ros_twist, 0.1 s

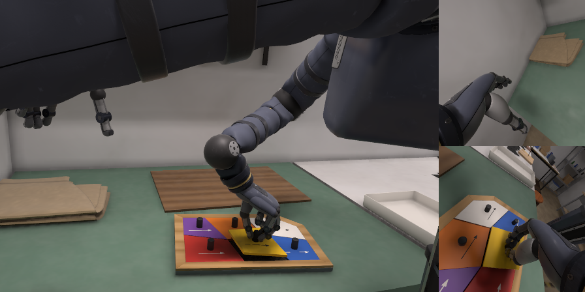R 238 -195 56, 5 -2 -100, -93 -36 -4, 8, tips 15 35 123, 24 58 125, 6 58 125, -10 43 56, -22 42 50. L 503 76 330, 0 0 -100, -100 0 0, 96, tips 15 12 123, 21 -106 124, 4 -106 125, -13 -107 122, -28 -104 102. Base. Camera 143 520 456, 26 -93 -27, -96 -29 7

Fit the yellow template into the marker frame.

right_twist: {linear: {x: 0.000, y: 0.000, z: -0.012}, angular: {x: -0.03, y: -0.03, z: 0.05}}
right_gripper: {position: 0.000}
right_thumb: {thumb_x: 0.000, thumb_y: 0.000, thumb_z: 0.000}
right_index: {index_x: 0.000, index_y: 0.000, index_z: 0.000}
right_middle: {middle_x: 0.000, middle_y: 0.000, middle_z: 0.000}
right_ring: {ring_x: 0.000, ring_y: 0.000, ring_z: 0.000}
right_little: {little_x: 0.000, little_y: 0.000, little_z: 0.000}
left_twist: {linear: {x: 0.000, y: 0.000, z: 0.000}, angular: {x: 0.00, y: 0.00, z: 0.00}}
left_gripper: {position: 0.096}
left_thumb: {thumb_x: 0.000, thumb_y: 0.000, thumb_z: 0.000}
left_index: {index_x: 0.000, index_y: 0.000, index_z: 0.000}
left_middle: {middle_x: 0.000, middle_y: 0.000, middle_z: 0.000}
left_ring: {ring_x: 0.000, ring_y: 0.000, ring_z: 0.000}
left_little: {little_x: 0.000, little_y: 0.000, little_z: 0.000}
cmd_vel: {linear: {x: 0.000, y: 0.000}, angular: {z: 0.00}}
